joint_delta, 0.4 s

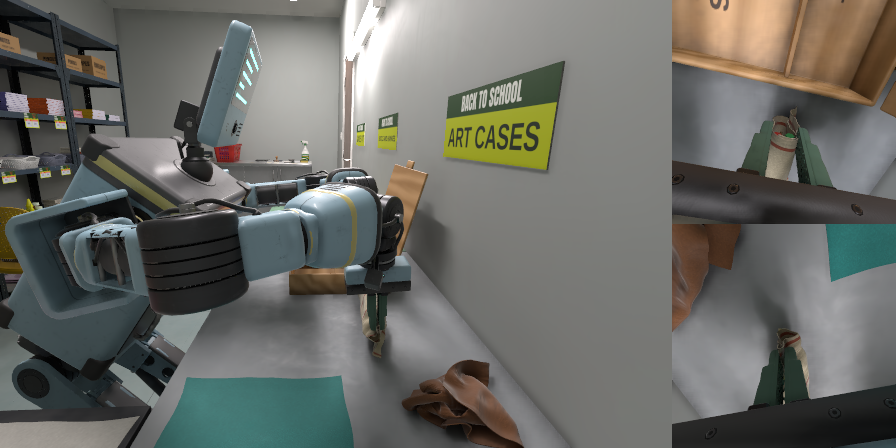R joints 141 43 -100 98 102 -83 -42, 557 -203 72, 6 9 -99, -99 -10 -6, 4. L joints 130 16 -85 89 92 -93 -10, 537 21 73, 6 -4 -100, 99 11 5, 26. Torso joints 276. Base. Camera 495 -791 398, -3 97 -23, 100 3 2

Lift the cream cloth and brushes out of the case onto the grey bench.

R489525496553482515528498 L484511495552488511539490 B500500500
